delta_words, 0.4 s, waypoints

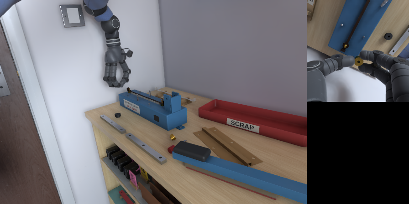R -174 236 888, 0 100 0, -48 0 -88, 7, tips 0 -18 158, 15 12 160, -15 12 160. Camera 339, -3 35 94, 100 10 0

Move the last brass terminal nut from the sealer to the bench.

R left 89 down 36 near 49 cw 6 close 7t500504498i500497499m500498499
